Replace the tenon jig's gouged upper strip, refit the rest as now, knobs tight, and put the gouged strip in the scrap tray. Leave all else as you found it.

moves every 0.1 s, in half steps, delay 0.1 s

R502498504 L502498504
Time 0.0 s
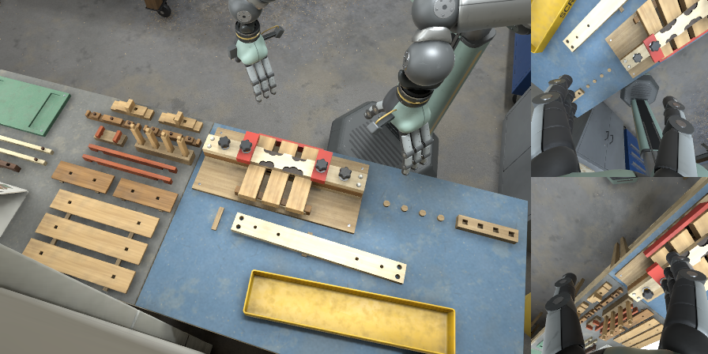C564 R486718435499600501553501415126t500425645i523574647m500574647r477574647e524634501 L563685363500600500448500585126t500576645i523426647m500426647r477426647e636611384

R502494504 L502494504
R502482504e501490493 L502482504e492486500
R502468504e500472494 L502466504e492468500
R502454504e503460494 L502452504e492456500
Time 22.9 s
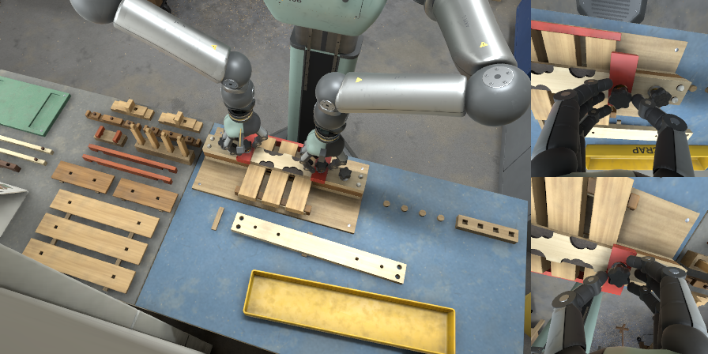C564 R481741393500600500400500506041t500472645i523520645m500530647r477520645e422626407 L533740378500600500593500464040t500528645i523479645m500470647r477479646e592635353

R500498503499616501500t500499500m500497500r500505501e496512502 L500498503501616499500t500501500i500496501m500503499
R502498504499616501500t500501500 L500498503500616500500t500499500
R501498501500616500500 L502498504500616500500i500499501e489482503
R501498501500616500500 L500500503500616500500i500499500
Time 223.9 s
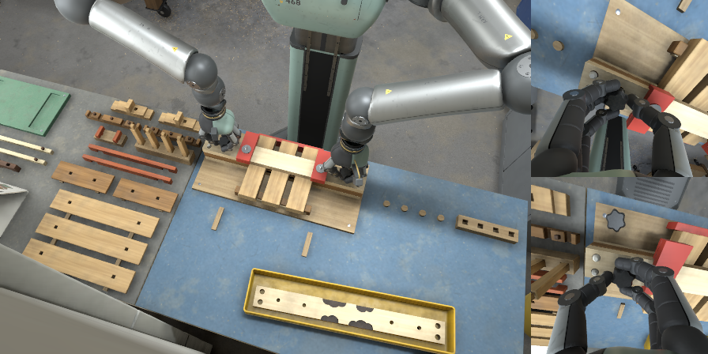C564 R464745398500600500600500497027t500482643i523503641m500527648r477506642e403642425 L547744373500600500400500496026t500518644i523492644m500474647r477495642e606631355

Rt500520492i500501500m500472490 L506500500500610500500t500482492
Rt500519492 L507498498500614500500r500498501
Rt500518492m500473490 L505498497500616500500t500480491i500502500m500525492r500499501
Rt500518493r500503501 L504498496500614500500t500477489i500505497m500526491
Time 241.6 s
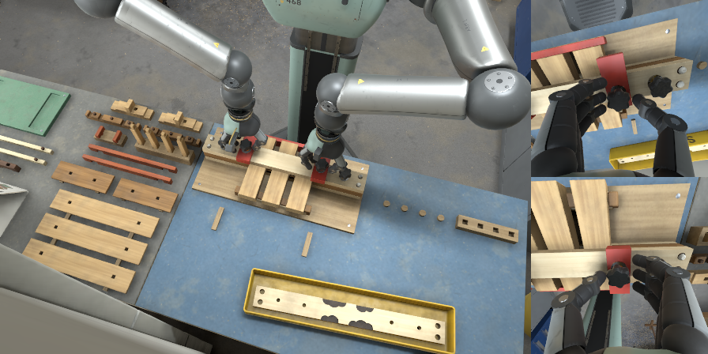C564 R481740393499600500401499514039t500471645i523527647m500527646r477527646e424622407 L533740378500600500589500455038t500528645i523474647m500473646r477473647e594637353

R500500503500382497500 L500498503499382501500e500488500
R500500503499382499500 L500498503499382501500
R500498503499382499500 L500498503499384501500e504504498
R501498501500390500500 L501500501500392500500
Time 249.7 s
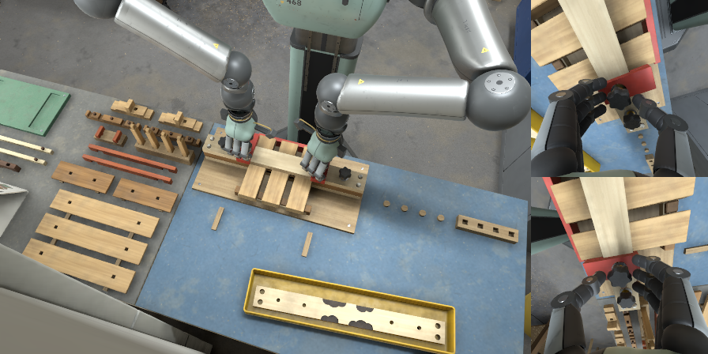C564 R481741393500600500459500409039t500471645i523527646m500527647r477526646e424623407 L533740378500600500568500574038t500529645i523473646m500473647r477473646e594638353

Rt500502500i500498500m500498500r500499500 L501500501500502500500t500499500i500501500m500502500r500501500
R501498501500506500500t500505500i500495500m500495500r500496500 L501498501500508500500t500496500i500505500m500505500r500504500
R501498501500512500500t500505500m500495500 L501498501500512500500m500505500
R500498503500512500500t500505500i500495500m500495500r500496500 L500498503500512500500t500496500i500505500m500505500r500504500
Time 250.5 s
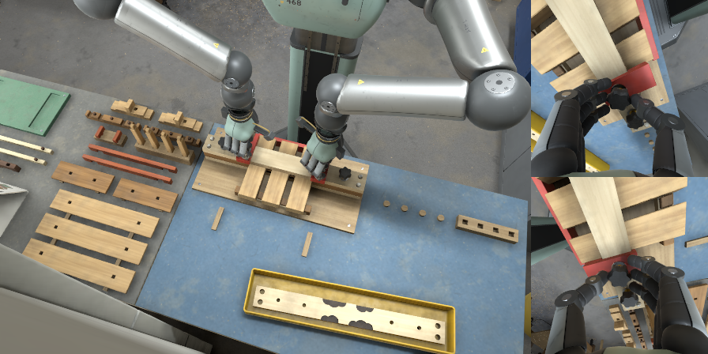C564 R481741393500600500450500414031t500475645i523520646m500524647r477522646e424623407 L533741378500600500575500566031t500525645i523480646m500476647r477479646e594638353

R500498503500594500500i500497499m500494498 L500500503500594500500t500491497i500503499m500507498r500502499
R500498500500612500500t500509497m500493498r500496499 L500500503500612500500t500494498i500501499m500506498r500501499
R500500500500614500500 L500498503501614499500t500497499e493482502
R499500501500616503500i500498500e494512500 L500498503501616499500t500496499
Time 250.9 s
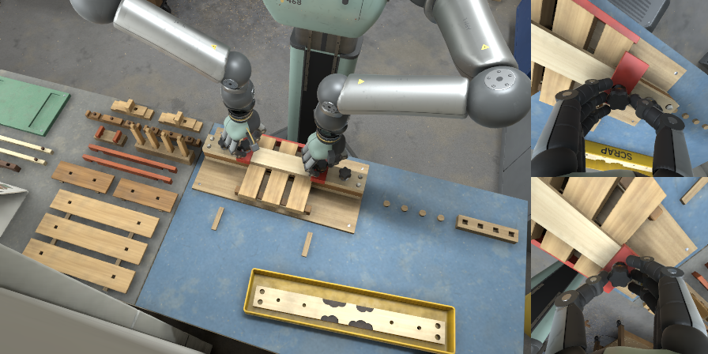C564 R481741393500600500406500465029t500477645i523518645m500523647r477519645e422626407 L533741377500600500600500503030t500523644i523482646m500476647r477480645e593636353

R499498501500616503500 L502498504499616499500m500507498
R499498501500618503500 L502498504499616499500t500494498i500501500m500508498r500501500
R497498503500618500500e490514505 L502500504501618499500t500493498i500502500e492484503
R497498503500616500500 L502498504501616499500
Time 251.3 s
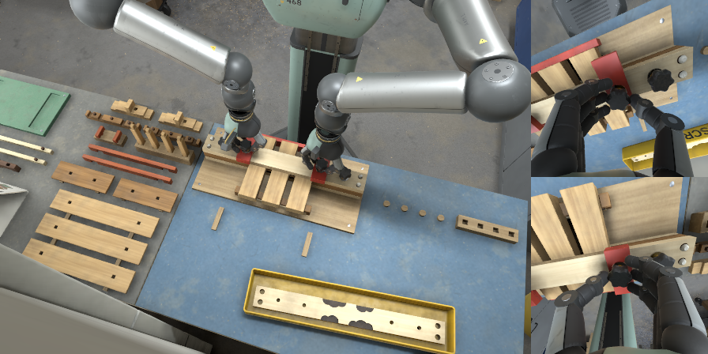C564 R482741393500600500413500549029t500477644i523516645m500523647r477518645e421630408 L533741377500600500567500426030t500523644i523482645m500476647r477480645e592632353

R497498503500618503500 L503498505500616497500t500493498m500509498r500502500
R497498503500616503500 L504498504500616497500i500501500e489482503
R497498503499616501500 L503498503500616500500m500509498
R497498503500618500500m500493498e493512505 L502498504500618500500t500492498i500501500
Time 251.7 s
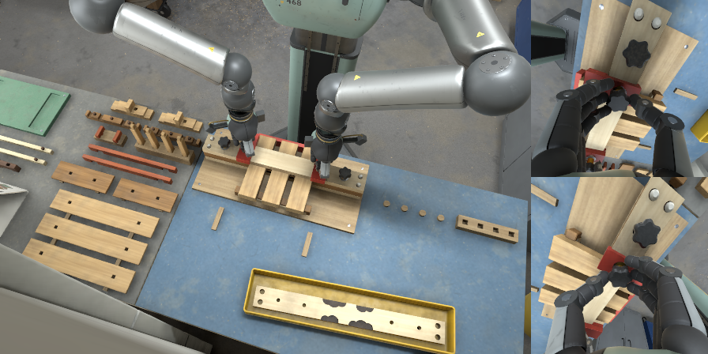C564 R481741393500600500481500598029t500477644i523516645m500523647r477518645e419633408 L533741377500600500487500401029t500523644i523483645m500476647r477482645e589628354

R499500504501616501500t500509498m500492498 L502498504499616499500m500509498r500501500
R499498504501616501500 L502498504500616497500e486480504
R499498504501616501500 L502498504501616499500
R500498506500616500500i500499500m500491498r500499500 L504498504501616499500m500508498e489480506
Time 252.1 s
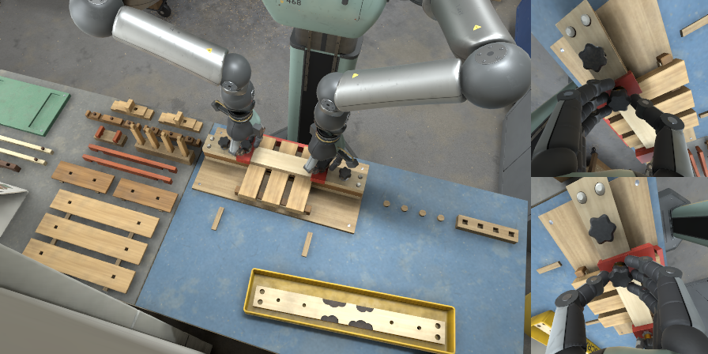C564 R481741393500600500563500577029t500478644i523516645m500524647r477518645e418636409 L533741377500600500416500446028t500523645i523484645m500477647r477483645e587624355

R500498506500616503500m500490498 L504498504500616500500
R500498506500616503500e501510499 L504500504499616499500
R502498504501616501500 L504500504499616499500e501506499
R502500504500616500500e503490500 L506498503501616499500
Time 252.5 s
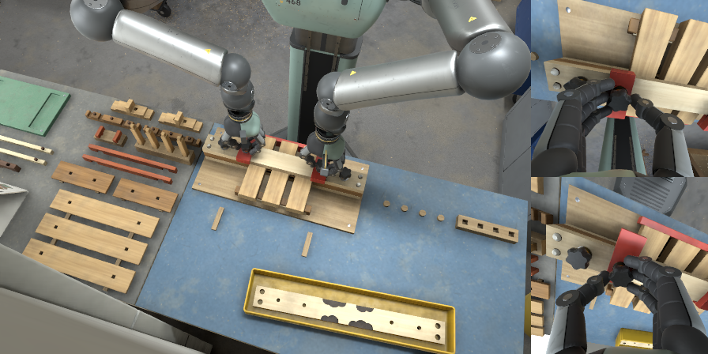C564 R481741393500600500600500502029t500478645i523515645m500525647r477517645e417639409 L533741378500600500405500530028t500523645i523484645m500477647r477483645e585620356

R503500503500616500500i500499500m500488497r500499500e504486498 L506498503501616499500
R503498503500616503500 L504500501499616499500e503506497
R503498503501616501500 L504500501499616499500
R503500500500618500500 L506500500501616499500t500491497i500501500
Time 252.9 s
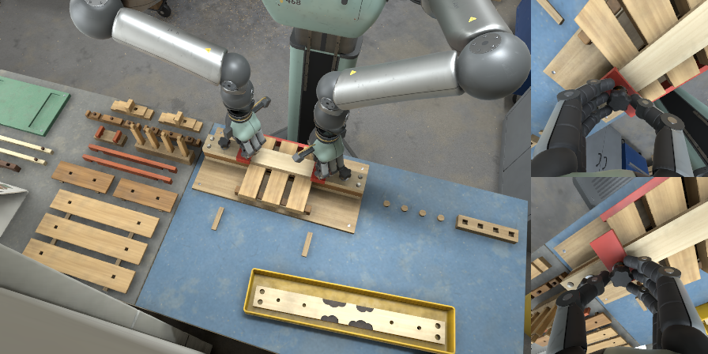C564 R481741393500600500565500424029t500478645i523515645m500525647r477516645e417638409 L533741378500600500461500592028t500523645i523484645m500477647r477483645e585621356

R501500501499608501500e496510502 L506498500501608499500
R501498501499568501500 L506498500499568499500
L506500500499526499500m500509498
R500500500500504500500
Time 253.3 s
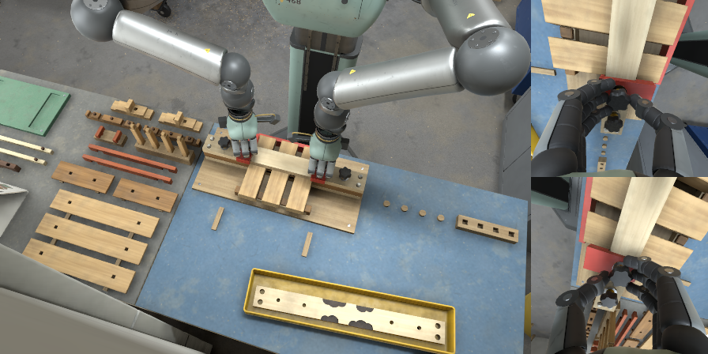C564 R481741393500600500509500400029t500478645i523515645m500524647r477516645e416640410 L533741378500600500523500597028t500523644i523485645m500477647r477483645e584619356

L504498498
L501500501500500500500
R503498500 L501500501
hold
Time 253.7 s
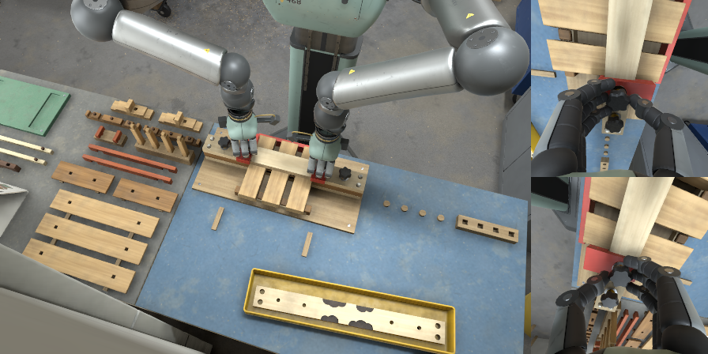C564 R481741393500600500508500400029t500478645i523515645m500524647r477516645e416640410 L533741378500600500525500597028t500522644i523485645m500476647r477483645e584619356

hold
L501498501500500500500
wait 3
Rm500490497 L501500501500498500500t500493498r500501500
R500498500500494500500t500504499m500495499 L503500500500492500500t500496499m500505499
R500498500500488500500t500499500m500500501 L505498497500486500500t500501500m500500501r500499500
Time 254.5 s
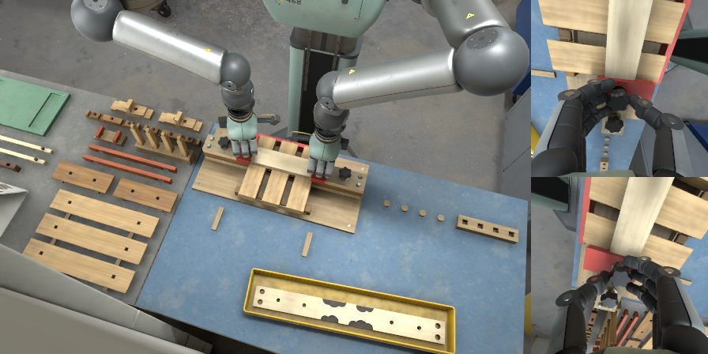C564 R481741393500600500508500400029t500478645i523515645m500524647r477516645e416640410 L533741378500600500524500597028t500522644i523485645m500476647r477483645e583619356

R501500501500488500500i500501500m500501500r500501500 L505498497500486500500i500499500m500499500
R501500501500482500500 L504500498500482500500r500498500
R501500501500446500500t500499500i500502500m500501499r500502500 L501500501499446501500t500500499i500498500m500499499r500498500
R501498501500406500500t500498500i500503500m500502500r500503500e505490497 L501498501499406501500t500501500i500497500m500498500r500497500
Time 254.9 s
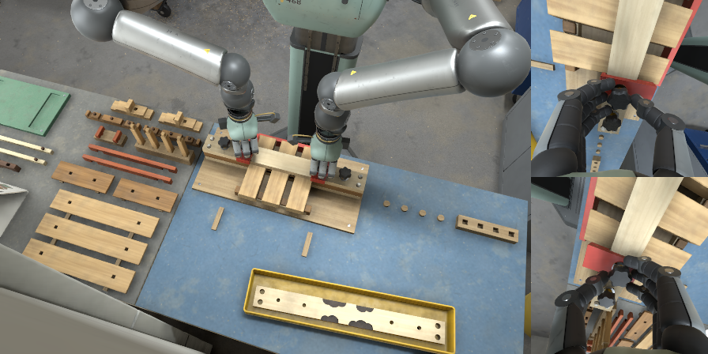C564 R481741393500600500518500402031t500476645i523515645m500525648r477516645e416640410 L533741378500600500513500599032t500525645i523485645m500475648r477482645e585620356

R501498501500388500500t500495500i500507501m500505500r500507501 L499498501499388501500t500503500i500495500m500495500r500495500
R501498501500382500500t500494500i500509501m500504500r500508501e507484495 L499498501500384500500t500503500m500497500r500496500e504516496
R500498503500384500500t500497500i500508501m500502500r500507501 L501498501500384500500
R500498503500384500500i500506501m500499500 L500500503499384501500t500502499
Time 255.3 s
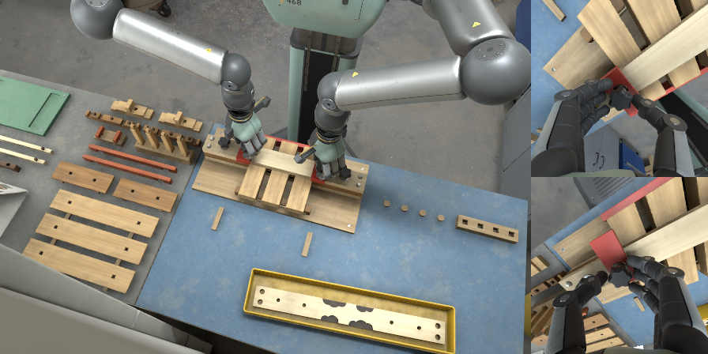C564 R481741393500600500582500443039t500472645i523521646m500528647r477522646e417638409 L533741378500600500440500580038t500527645i523480645m500472647r477478645e587623355

R501498501499384499500m500498499e504484498 L500500503499382501500t500500499
R501498501499384499500i500502500r500502500 L500498503499382501500t500499500i500498500r500499500
R500500503500382500500 L501498501499382501500i500495501r500497501e511514497
R500500503500382500500 L500500503500384500500t500500501i500495501m500501500
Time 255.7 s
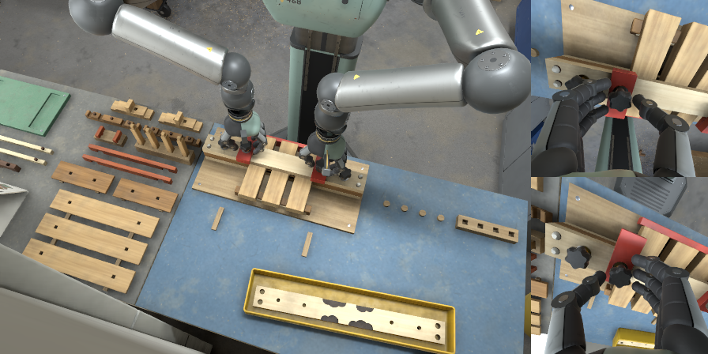C564 R481741393500600500597500526039t500471645i523526647m500527647r477526646e418634409 L533741378500600500400500504039t500528644i523479645m500472647r477477645e589628354

R501498501501382499500e508484497 L500500503500384500500i500496501r500497501
R501498501501384499500 L500498503499384501500
R501498501499384499500 L501498501499382501500i500498500m500501499e507514498
R502498504499384499500 L501500501499382501500
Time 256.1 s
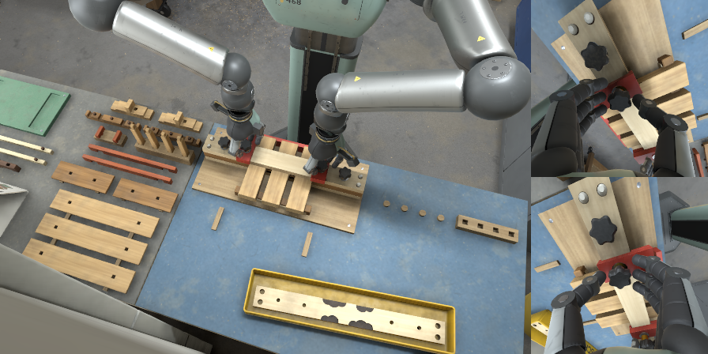C564 R481741393500600501542499591039t500471645i523527647m500527646r477527646e420631408 L533741378500600500432500427038t500528645i523474646m500472647r477474646e591632353

R500498503500382500500e510482495 L500498503500384500500
R500500503500384500500 L500498503501384501500
R501500501499384499500 L501498501499384501500e510516498
R501498501499384499500e510482498 L503500503499384501500
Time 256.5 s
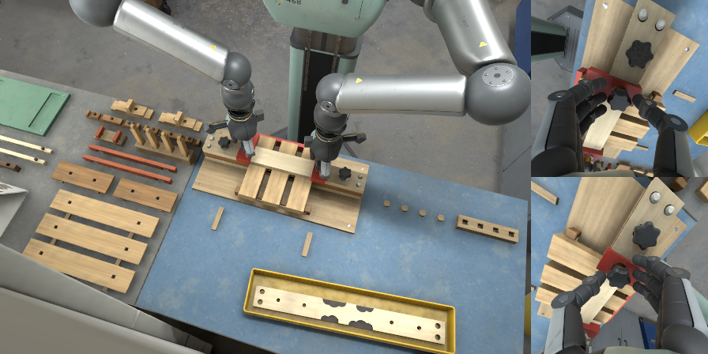C564 R481741393500600500457500590039t500471645i523527647m500527646r477527646e421628407 L533741378500600500513500401037t500529645i523473646m500473646r477474646e593635353

R501498501499384499500 L500498503499384501500
R500498503500382500500 L500498503500382500500e504514498
R500498503500382500500 L500500503500382500500e501508499
R501498501501384499500e500498500 L501500501499384501500e496488502
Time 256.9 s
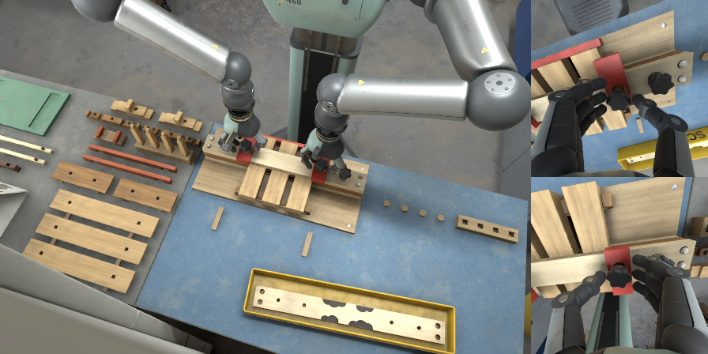C564 R481741393500600500403500525039t500471645i523527647m500527646r477527646e423624407 L533741378500600500585500447037t500529645i523473646m500473646r477474646e594638352

R500500503501384499500e493510502 L501500501499384501500
R500498503499382499500 L499498501500382500500
R500498503499382499500 L500498503501382501500e508514500
R501500501500392500500 L502498504499392501500
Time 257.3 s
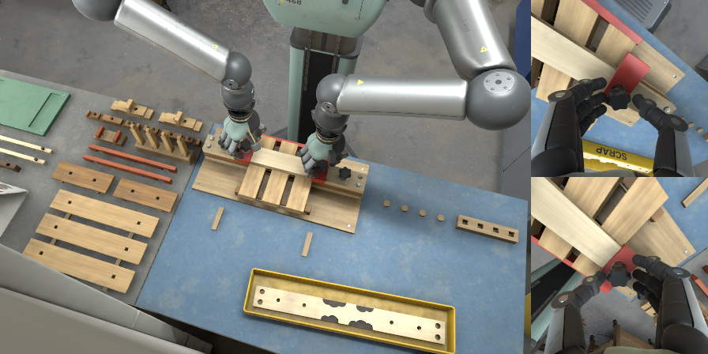C564 R481741393500600500419500441039t500471645i523527647m500527646r477527646e423624407 L533741378500600500595500531038t500529645i523473646m500473646r477474646e594638352

R501498501500434500500 L501498501499432501500
R501498501500476500500
hold
L500498503500500500500
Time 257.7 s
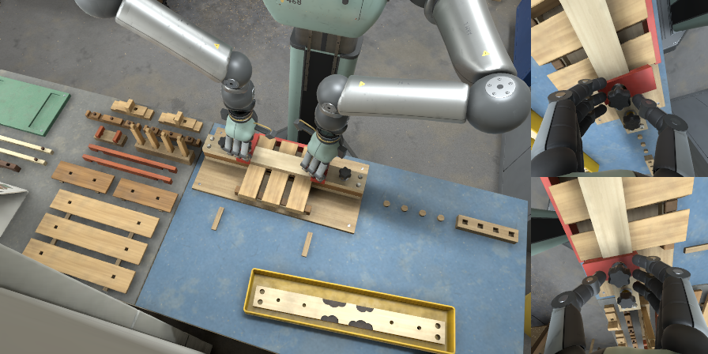C564 R481741393500600500459500409039t500471645i523527647m500527646r477527646e425622406 L533741377500600500567500574038t500529645i523473646m500473646r477474646e595640352

hold
Rt500502500i500498500m500499500r500499500 Lt500499500i500501500m500501500r500501500
R500498503500506500500t500506500i500495500m500496500r500496500 L500500503500508500500t500495500i500505500m500504500r500504500
R500498503500512500500 L500500503500514500500
R500498503500512500500t500506500i500495500m500496500r500496500 L500498503500512500500t500495500m500504500r500504500
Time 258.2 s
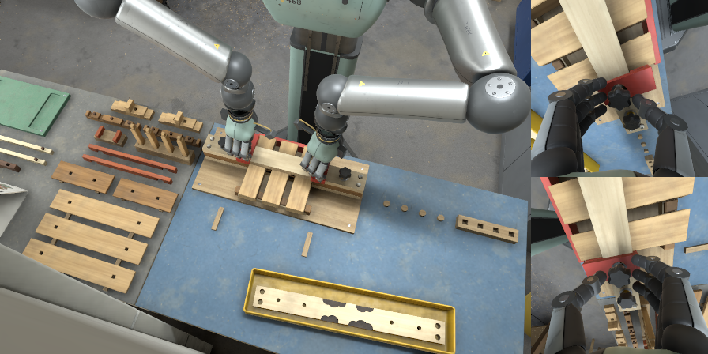C564 R481741393500600500457500410036t500472645i523525647m500526646r477526646e425622406 L533741378500600500568500573036t500528645i523474646m500474646r477475646e595640352

R501500501500510500500t500505500i500496500m500499500r500496500 L500498503500508500500t500495500i500504500m500499500r500504500
R501500501500508500500t500500499m500501500r500496500 L500498503500508500500t500498500i500501500m500501500r500500501
R500498500500514500500t500503499i500499500m500499500r500501500 L501498501500514500500t500495498i500501499m500503499r500501499
R500498500500552500500t500506498i500499499m500496499r500500499 L501498501500552500500t500493497i500502499m500506499r500502499e496492502
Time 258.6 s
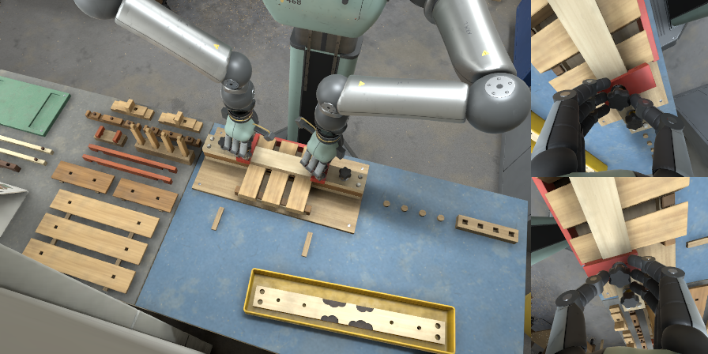C564 R481741393500600500450500413031t500476645i523520647m500525647r477521646e424623406 L533741378500600500574500567031t500524645i523479646m500475647r477479646e595640352

R501500501499594501500t500511497i500497499m500494499r500499499e494510500 L500500500499592499500t500492497i500503499r500503499
R500500500499612501500t500511497r500497500 L499500501499612499500t500492498i500503500m500507499r500503500
R500498500499616501500i500497499m500495499r500497500 L499498501500616500500i500503500e493482502
R497498500499618501500t500510497m500494499 L499498501501618499500m500508498r500502500
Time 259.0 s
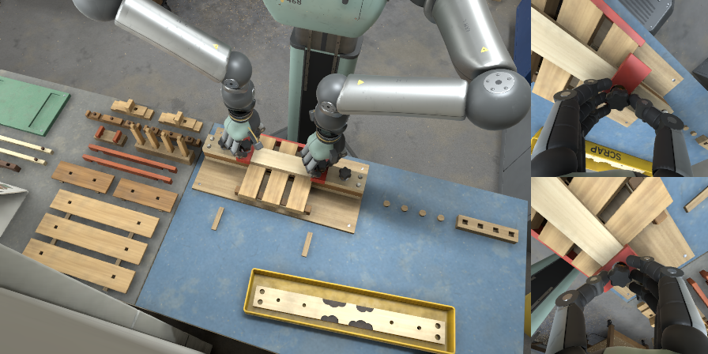C564 R481741393500600500411500454029t500477645i523518646m500524647r477520645e423625407 L533741378500600500599500516029t500522644i523481645m500475647r477481646e593638352

R497500500500618500500 L500498503501616499500t500492498i500502500m500509498
R497500500501618501500e493514502 L500500503501616499500r500502500e494484500
R496498502500616503500 L500500503501616499500
R496500502500616503500 L500498506499616499500i500501500m500510498
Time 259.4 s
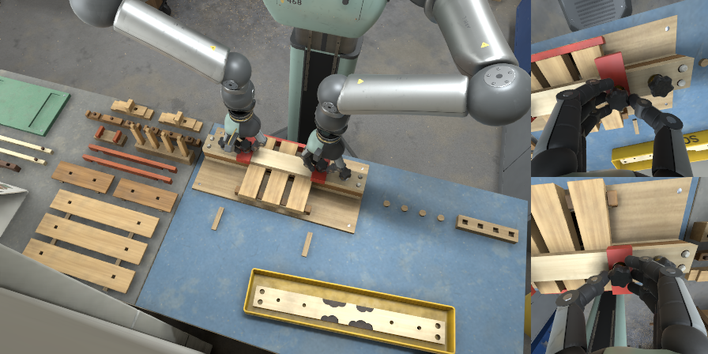C564 R482741393501600500408500540029t500478645i523516645m500524647r477519646e421629408 L533741377500600500576500435028t500521644i523483645m500475647r477483646e592634353

R495500503499616501500m500494498e490516505 L500498506499616499500t500492498e490484502
R496498504499616501500 L502500504500616497500
R496500504501618501500 L503500505500618497500e490482502
R496500504501618501500 L504500504501618499500
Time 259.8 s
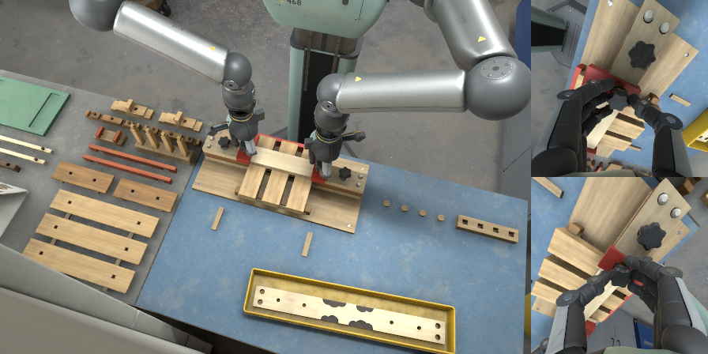C564 R482741393500600499470501595029t500478645i523516645m500524647r477519646e419632408 L533741377500600500500500400028t500522645i523484645m500476647r477484646e590630353

R497498506501616501500 L504500504501616499500
R499500507501614501500i500499500m500492498r500499500e495512503 L504500504499614499500e489480503
R499500507501616501500 L504500504499616499500
R499498507501618501500 L506500503500618497500
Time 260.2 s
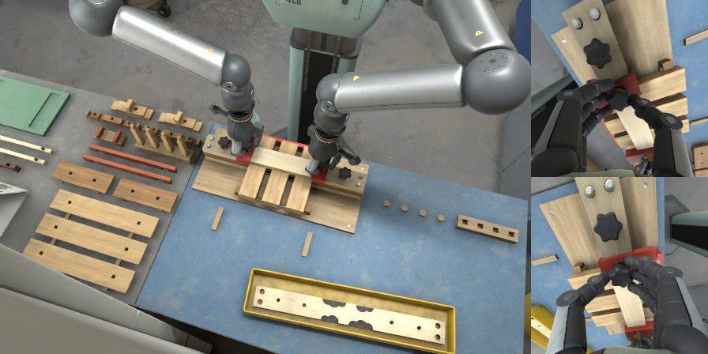C564 R481741393500600500554500584029t500478645i523516645m500525647r477518646e418635409 L533741378500600500424500436028t500522645i523484645m500476647r477484646e588626354

R500498506501618501500e495514503 L506500503501618499500e493482505
R502500507501616501500 L507500501500616500500
R502498507501616501500m500491498 L507500501499616499500
R503498505501616501500e496510502 L506500500499616499500
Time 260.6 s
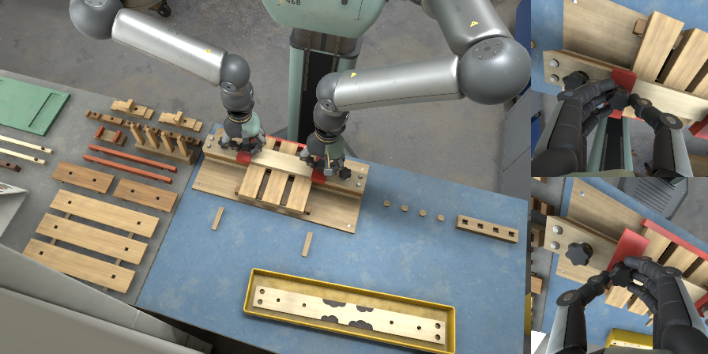C564 R481741393500600500599500512028t500479645i523515645m500525647r477518645e417638409 L533741378500600500402499518028t500522645i523484645m500477647r477484646e586622355

R504500504500616503500e507488495 L506500500500616497500e503502497
R504500504499614501500e507486495 L506500500501614499500
R504498501500616500500 L504500498500616500500
R504498501500618500500 L504500498500618500500
